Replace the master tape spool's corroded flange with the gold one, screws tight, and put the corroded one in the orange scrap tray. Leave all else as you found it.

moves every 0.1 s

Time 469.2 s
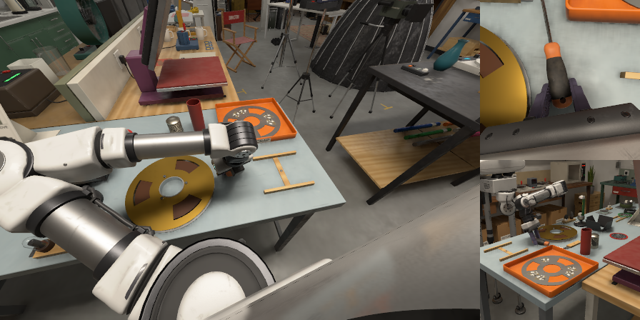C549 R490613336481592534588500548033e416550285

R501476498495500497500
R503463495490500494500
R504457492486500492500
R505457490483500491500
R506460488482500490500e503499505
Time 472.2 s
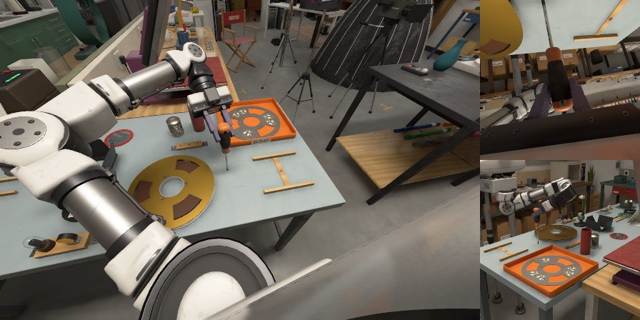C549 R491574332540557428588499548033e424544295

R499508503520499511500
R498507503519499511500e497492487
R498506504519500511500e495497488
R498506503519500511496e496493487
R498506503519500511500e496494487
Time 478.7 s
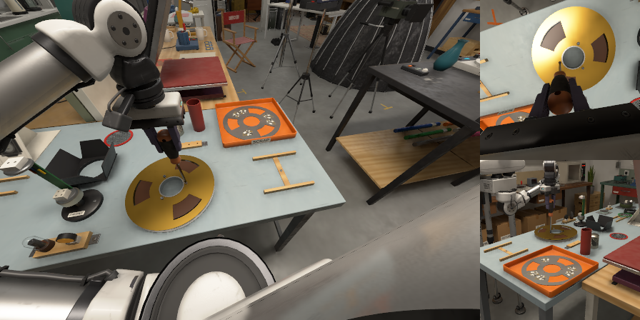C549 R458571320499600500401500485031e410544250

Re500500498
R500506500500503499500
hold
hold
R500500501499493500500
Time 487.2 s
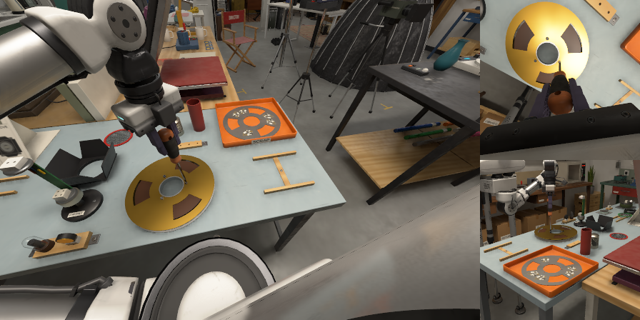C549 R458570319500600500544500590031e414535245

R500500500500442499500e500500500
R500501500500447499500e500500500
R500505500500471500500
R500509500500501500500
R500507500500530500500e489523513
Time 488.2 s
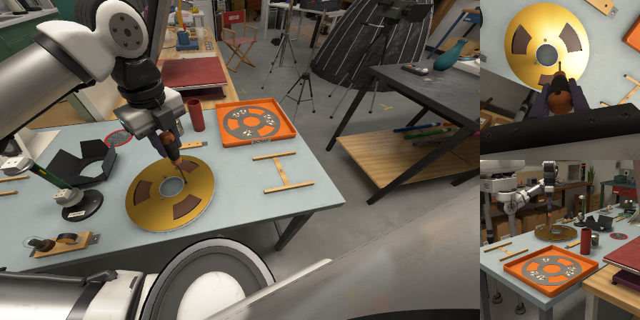C549 R458571319500600500569500573031e410543250

R499504501500559500500e500501497
R500504501500560500500e499502499
R500504501500560500500e498504500
R500504501500559500500e498504500
R499504501500559499500e499502497
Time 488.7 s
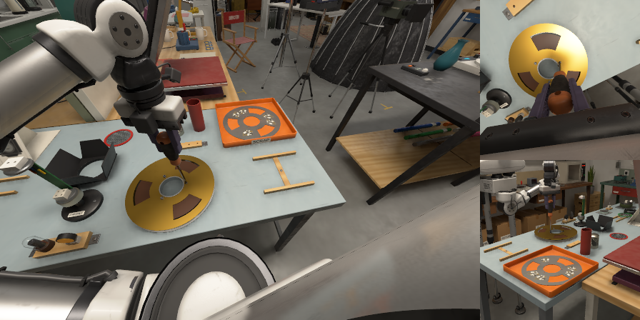C549 R458571319499600500598501478031e410543250

R499505501500559499500e500501498
R500504501500559499500e498505500
R500504501500559500500e499503500
R500504501500560500500e499503500
R500504501500560499500e500501499
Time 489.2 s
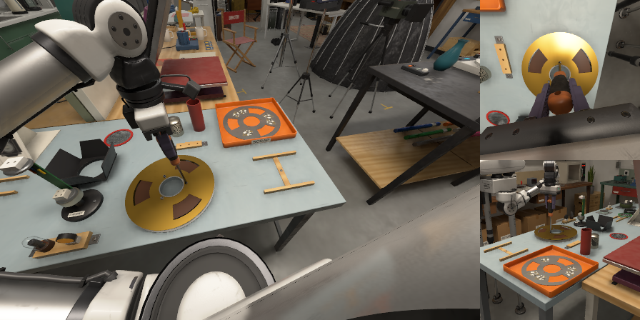C549 R457571319499600500532500405031e410543249

R500504501499559499500e499502500
R501504501499559500500e500499498
R501504501499559500500e499502500
R501504501499559500500e498504501
R500504501499560499500e498504501
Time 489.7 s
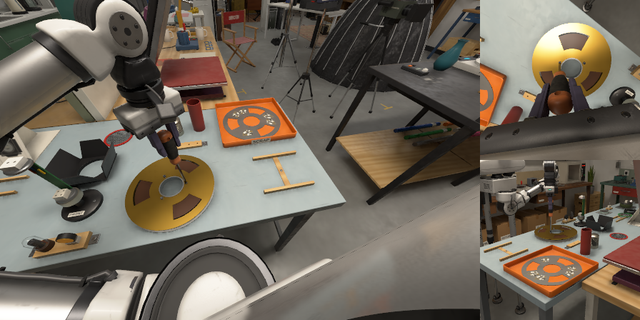C549 R458571320499600500436499424031e410543250

R500504500499560499500e498504500
R501504500499559500500e498505502
R501504500499555500500e499503502
R501503500499537500500e499502501
R500503500
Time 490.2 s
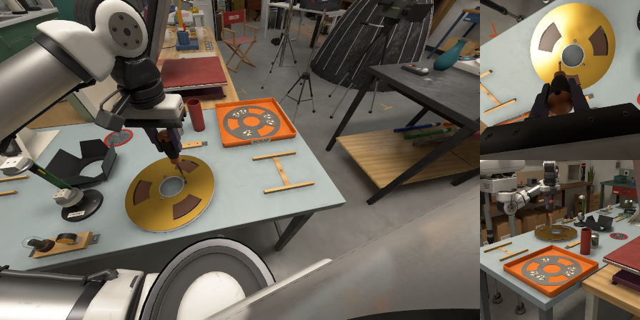C549 R458571320499600500400499505031e410544250

hold
hold
R500498500500494500500
R500494500500485500500
R500493500500468499500
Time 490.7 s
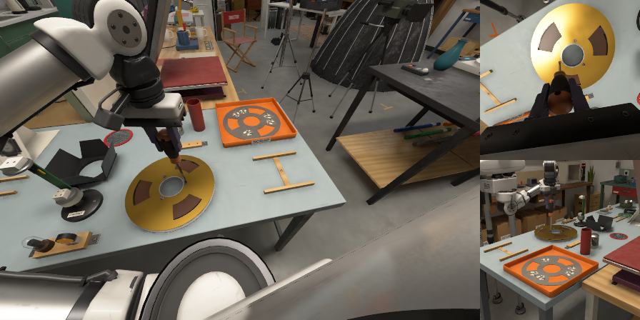C549 R458570320499600500400499497031e411542249

R500497500500452499500
R500499499500444500500e509482488
R500500499500442500500e504492495
R500500500500442499500e500500499
R499500500500442499500e499503501
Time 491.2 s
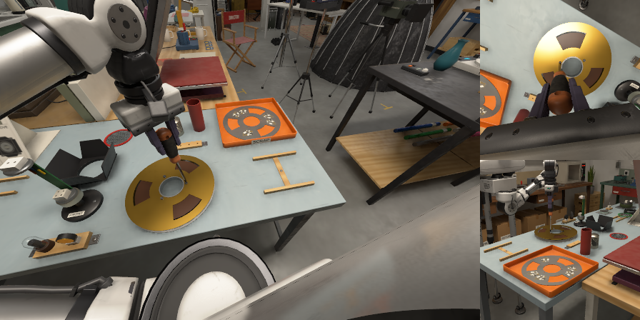C549 R458570319500600500443500418031e414535245

R500500500500442500500e499502501
R500500499500442500500e498503501
R500500499500442500500e500499498
R500500500501442500500e500500499
R501500500501442500500e501499499
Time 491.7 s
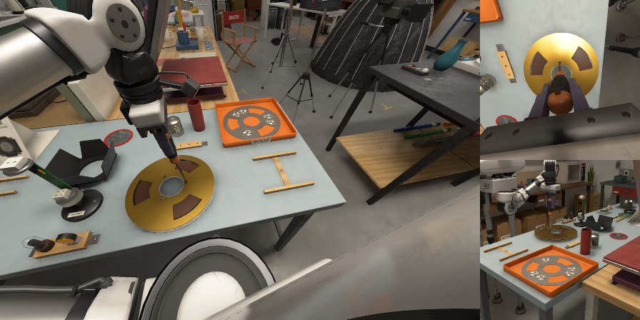C549 R458570319500600499531500405031e414535245

R501500500500442499500e500501500
R500499499500442499500e499502501
R500499500500442500500e499501501
R500500500500442500500e499501501
R501500500500441500500e501498499
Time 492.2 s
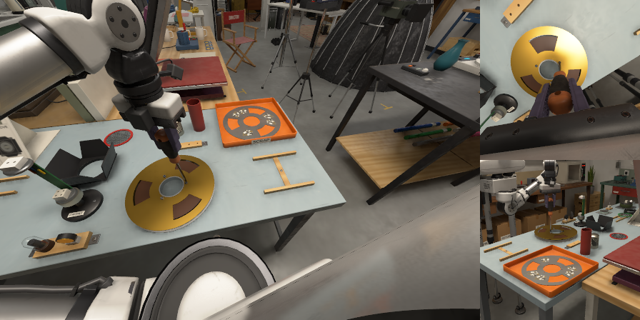C549 R458570319500600500597500478031e414536245

R501500500500441500500e500500500
R501500500500442500500e500499500
R500500500501442500500e499501500
R500500500500442500500e499502501
R500501501500442499500e500501500
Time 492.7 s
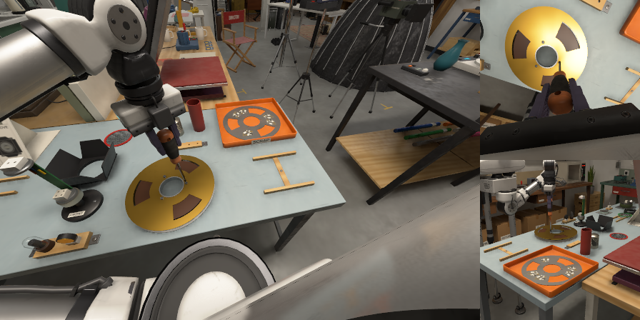C549 R458570319500600500561500579031e413536245

R500501501500442499500e502496498
R500500500500442500500e501497499
R500501500500447500500e499502501
R500505501500471500500
R500508500500501500500e494512505
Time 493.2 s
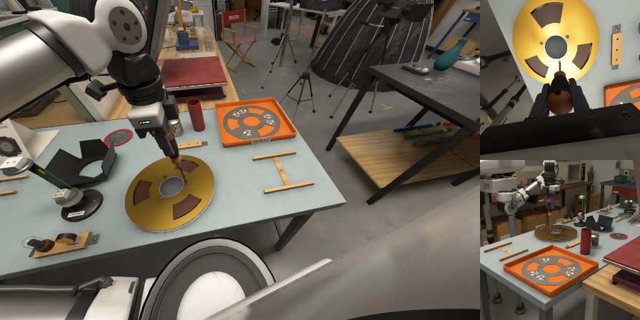C549 R458570319500600500480500598031e414536245

R500506500500530500500e491517508
R500505500500548500500e488525514
R499505500500557500500e492519510
R500504500500559500500e495511503
R500505500500559500500e499502498
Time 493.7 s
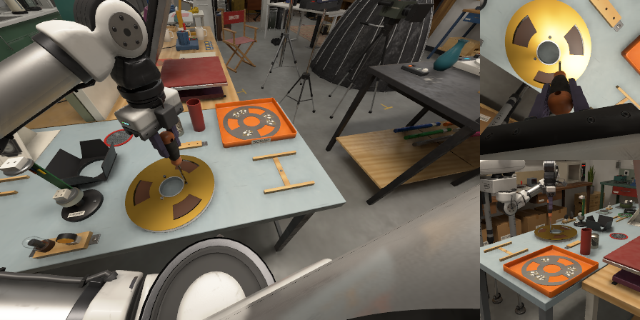C549 R458571319500600500553500585031e410543249

R500504500500559500500e499503499
R499504500500559500500e498505500
R499505501500559500500e498505500
R499505501500559500500e500500497
R500505501500559500500e500500497
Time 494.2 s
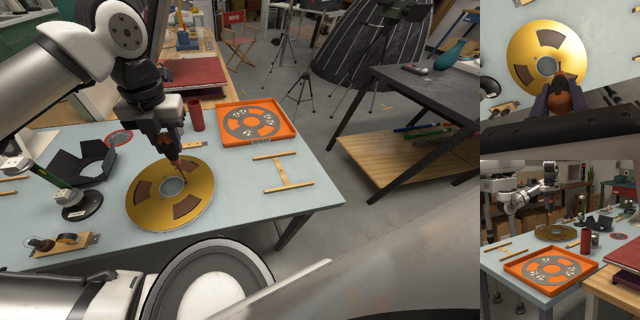C549 R458572319500600500600500509031e410543249

R500505501500559500500e498505500
R500505501500560500500e498504500
R500505501500560499500e499503499
R500505501500559499500e499502498
R500505501499559499500e499503499
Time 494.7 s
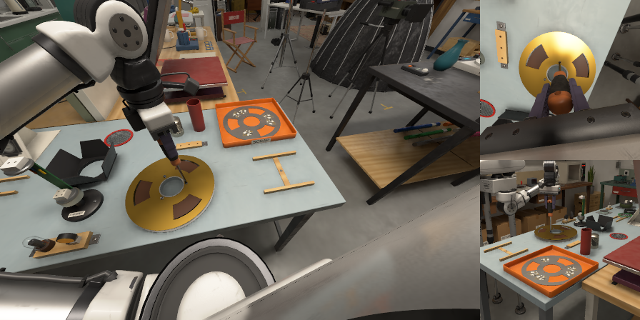C549 R458572319499600500550500414031e410543249

R500505501499559499500e500500498
R500505501499559499500e499503500
R501505501499559499500e498504501
R501504501499560499500e498504501
R501504501499560500500e498504501
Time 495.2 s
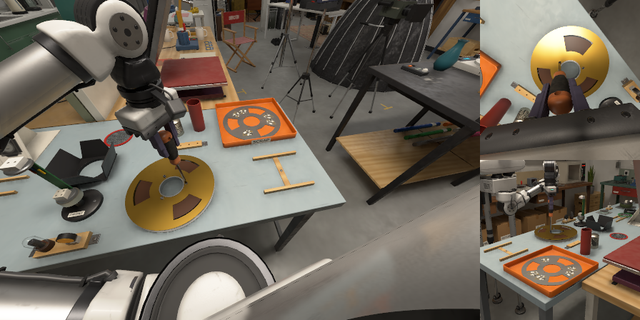C549 R457571320499600500462500408031e410543250

R501504500499559499500e499501498
R501504500499559499500e499502499
R501504500499559500500e498504501
R501504500499556500500e497509505
R500503500499536499500e497507503
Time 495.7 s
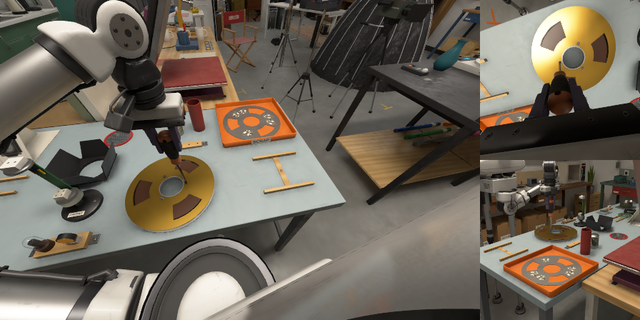C549 R458571320499600500400499494031e410544250

R500503500499515499500
hold
hold
R500498500500494500500
R500494500500485499500
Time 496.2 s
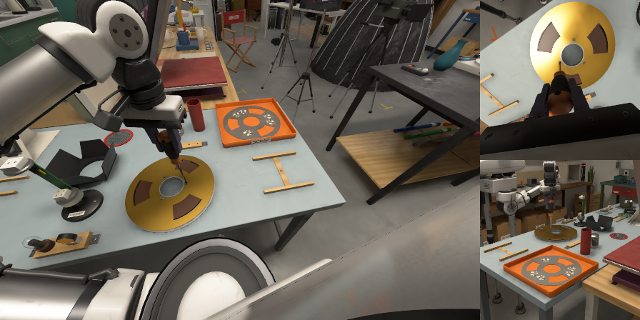C549 R458572320499600500400499504031e410544250

R500493500500467499500e510477486
R500497500500452500500e513472482
R500499499500444500500e511479486
R500500499500442500500e504493495
R499500500500442499500e499502500
